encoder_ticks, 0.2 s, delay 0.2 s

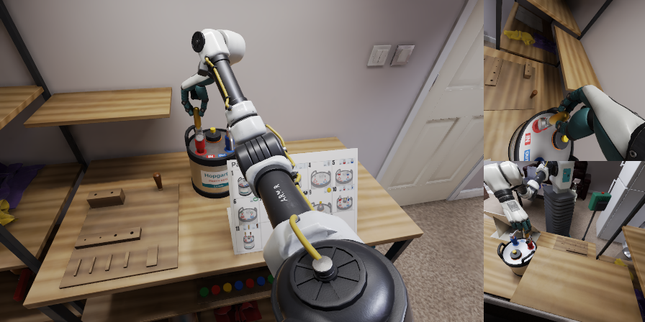R joints 62 47 65 49 -98 -27, 542 -563 350, 0 0 -100, 98 21 0, 16, tips 16 31 124, 24 62 126, 6 62 125, -10 40 65, -21 39 59. Torso joints 367. Base. Head -56 38. Camera 53 -78 699, 42 -65 -63, -83 -56 2
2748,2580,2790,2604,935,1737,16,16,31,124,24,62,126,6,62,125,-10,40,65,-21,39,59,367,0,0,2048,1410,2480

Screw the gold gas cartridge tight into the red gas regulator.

2882,2550,2596,2602,881,1478,1,16,40,121,23,58,124,6,58,123,-10,41,64,-21,39,57,366,0,0,2048,1410,2480
